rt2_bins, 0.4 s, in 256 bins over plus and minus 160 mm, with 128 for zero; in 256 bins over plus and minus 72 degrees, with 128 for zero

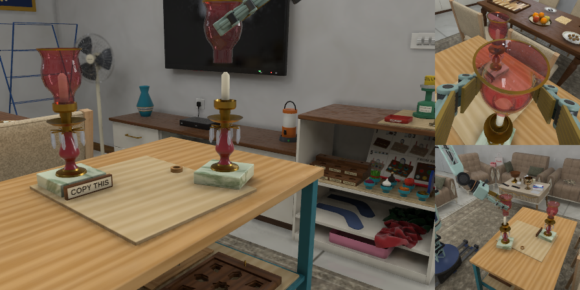R 894 162 418, 67 47 -58, 58 -82 1, 94. Base. Camera 248 1016 390, 60 -76 -26, -79 -62 0

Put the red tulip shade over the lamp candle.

0 124 126 125 128 128 128 130 128 128 128
